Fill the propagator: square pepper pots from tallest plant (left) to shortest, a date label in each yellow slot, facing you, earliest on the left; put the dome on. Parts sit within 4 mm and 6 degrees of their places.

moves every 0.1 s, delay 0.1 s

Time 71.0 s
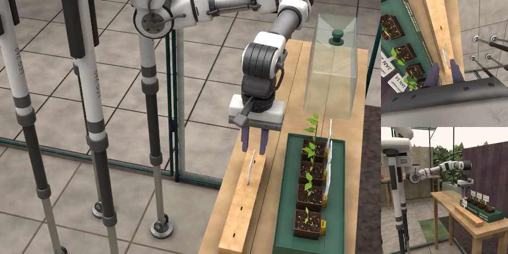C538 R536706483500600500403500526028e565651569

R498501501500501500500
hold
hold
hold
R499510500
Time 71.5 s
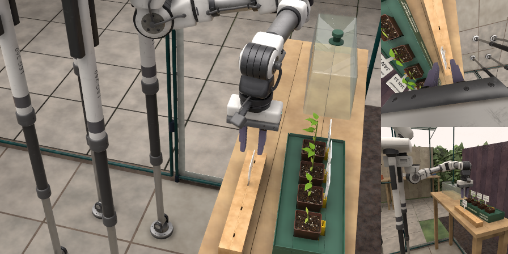C538 R536706484500600500404500527028e565651569

R499520501500501500500
R499524500
R500522500500501500472
R500515500
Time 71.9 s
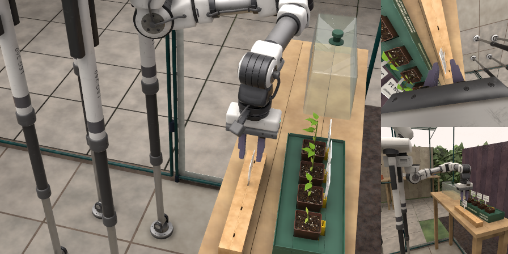C538 R535713484500600500404500528028e565654569

R500509500500500500500
hold
hold
hold
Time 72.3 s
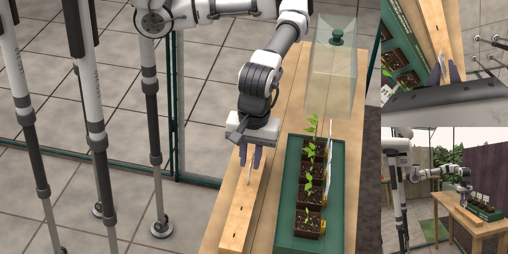C538 R535718484500600500404500528013e566656569

hold
hold
hold
R500488500
R500475500
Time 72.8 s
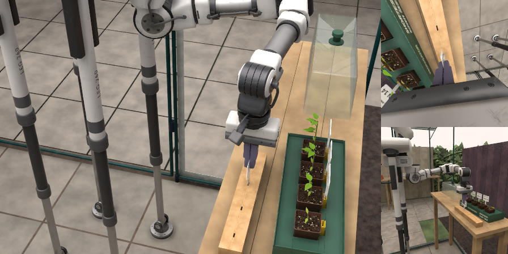C538 R535718484500600500404500528001e566656569

R503466497
R507465492
R516471480
R524479470500499500500
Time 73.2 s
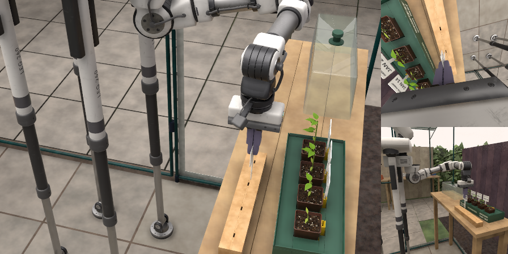C538 R537705482500600500404500528001e564650568

R529483464
R531484462500498500500
R532483461500498500500
R533483461500498500500
